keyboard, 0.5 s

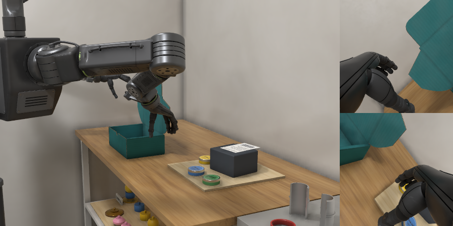R -35 334 1425, 0 100 0, 74 0 67, 72, tips 13 -3 105, 17 82 106, 3 82 106, -11 82 102, -24 82 89. L -209 243 1867, 55 83 10, -81 56 -15, 72, tips 13 3 105, 18 -82 105, 3 -82 105, -10 -82 102, -23 -81 89. Base. Camera 464, 0 18 98, 100 1 0

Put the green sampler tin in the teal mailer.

R> d78 s86 L> s1
